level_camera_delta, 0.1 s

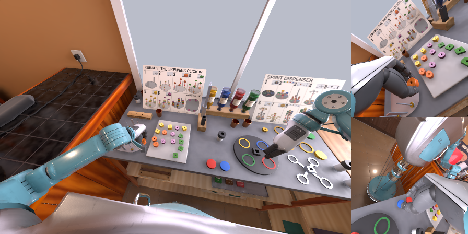R 356 419 186, 0 100 0, -89 0 -46, 10, tips 15 29 124, 16 65 125, 6 44 74. L -160 511 294, 0 100 0, -15 0 -99, 21, tips 15 -26 125, 21 -62 125, 4 -61 125. Base. Head 9 49. Camera 622, 0 75 66, 100 0 0

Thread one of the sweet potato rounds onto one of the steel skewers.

R500500500500500500501t499500500i499500500m500500499 L454487503500500500485t502486497i499510497m500503499 E500500
